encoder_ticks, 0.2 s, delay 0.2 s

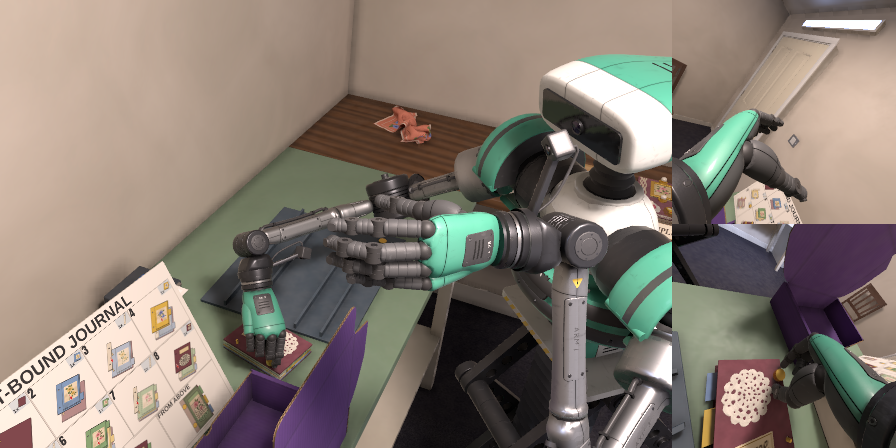R joints 49 37 -43 72 88 -81 -77, 517 -194 47, 1 0 -100, -6 100 0, 15, tips 14 26 124, 15 69 126, 6 43 73, -10 41 64, -21 39 59. L joints 59 30 -7 131 24 -85 99, 500 179 610, 73 -67 -11, -68 -70 -22, 96, tips 15 12 123, 21 -106 124, 4 -106 125, -13 -107 122, -28 -104 102. Torso joints 291. Base. Camera 708 705 979, -27 -79 -56, -96 28 6
2601,2474,1558,2866,3055,1122,1171,15,14,26,124,15,69,126,6,43,73,-10,41,64,-21,39,59,2721,2385,1971,3537,2325,1086,3179,96,15,12,123,21,-106,124,4,-106,125,-13,-107,122,-28,-104,102,291,0,0,2048

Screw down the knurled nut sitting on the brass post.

2707,2369,1495,2674,3055,946,861,15,14,25,125,15,68,126,6,44,75,-10,41,66,-21,39,59,2722,2384,1971,3538,2325,1086,3179,96,15,12,123,21,-106,124,4,-106,125,-13,-107,122,-28,-104,102,291,0,0,2048
